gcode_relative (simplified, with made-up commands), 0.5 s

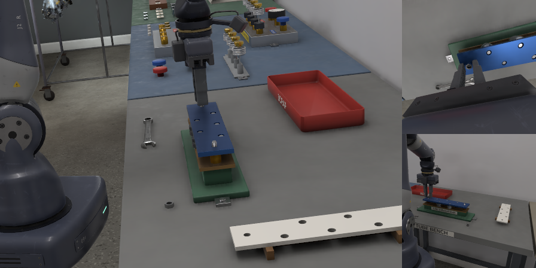R 375 170 92, 0 0 -100, 32 -95 0, 19. Base. Camera 620 -1034 454, -19 92 -34, 98 17 -9

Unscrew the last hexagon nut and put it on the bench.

G91 G1 X0.0 Y0.1 Z-0.7 A-0.1 B0.0 C-39.0 S19.1
